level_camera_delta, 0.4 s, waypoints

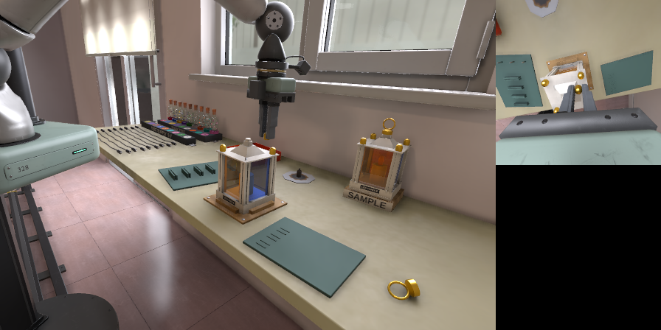R 50 129 598, 0 100 0, 57 0 -82, 14. Base. Camera 1052, 2 33 94, 100 -5 0

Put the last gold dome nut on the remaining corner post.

R485495485500419500486 B500500500
